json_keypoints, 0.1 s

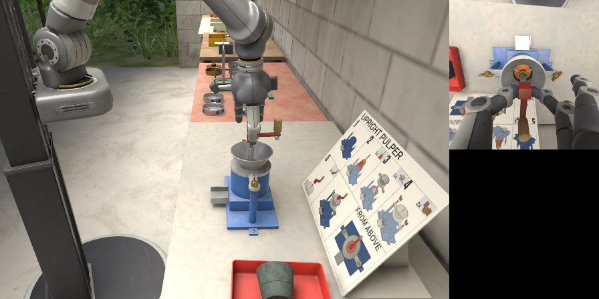R 479 -376 231, 8 2 -100, 39 92 5, 18, tips 0 -21 175, 30 99 175, 0 20 177, -30 95 176. Camera 78 -1076 623, 36 80 -48, 91 -41 0
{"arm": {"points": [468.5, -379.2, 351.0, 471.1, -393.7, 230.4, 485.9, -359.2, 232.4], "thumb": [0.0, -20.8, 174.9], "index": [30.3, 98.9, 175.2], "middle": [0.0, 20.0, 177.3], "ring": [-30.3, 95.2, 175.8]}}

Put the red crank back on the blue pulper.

{"arm": {"points": [468.4, -379.3, 345.7, 474.1, -387.0, 225.5, 483.0, -366.1, 226.7], "thumb": [0.0, 1.2, 165.5], "index": [30.3, 98.8, 175.2], "middle": [0.0, -14.1, 160.3], "ring": [-30.3, 94.9, 175.9]}}
